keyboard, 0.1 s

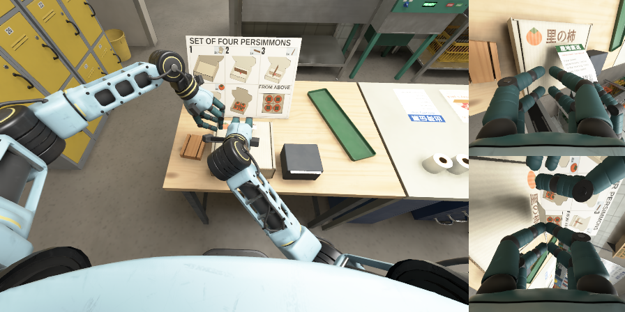R 29 455 368, 18 56 81, 3 -83 56, 0, tips 19 -8 130, 19 4 131, -19 6 131, -19 -6 131. L -54 471 406, 47 88 -3, 88 -47 -4, 5, tips 19 10 131, 19 -10 131, -19 -10 131, -19 10 131. Base. Camera 635, 0 86 51, 100 0 0

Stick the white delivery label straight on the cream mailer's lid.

R> a1 f9 s3 k1 j1 L> x1
